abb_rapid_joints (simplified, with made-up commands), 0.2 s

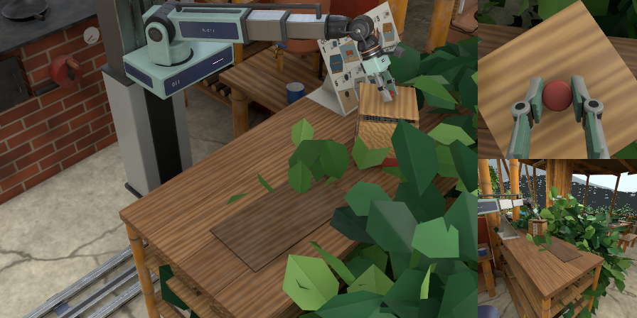R joints -25 97 112 111 -15 -64 -160, 799 286 1061, 59 1 -81, 11 -99 6, 30. Torso joints 671. Base. Camera 1552 -1044 2082, -56 50 -66, 69 72 -4
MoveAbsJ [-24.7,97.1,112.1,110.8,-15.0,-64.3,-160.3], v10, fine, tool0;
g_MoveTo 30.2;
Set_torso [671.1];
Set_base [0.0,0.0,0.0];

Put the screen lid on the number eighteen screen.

MoveAbsJ [-24.9,96.2,112.8,111.6,-15.2,-63.5,-159.8], v50, fine, tool0;
g_MoveTo 20.4;
Set_base [0.0,-0.1,0.0];
